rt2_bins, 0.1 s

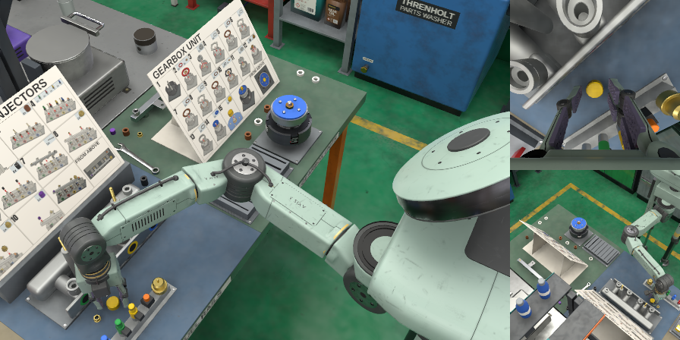R 736 284 29, 0 0 -100, -67 -75 0, 44. Base. Camera 156 581 1143, 34 -55 -77, -85 -52 -1

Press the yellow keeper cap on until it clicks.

0 128 128 125 128 128 128 162 128 128 128
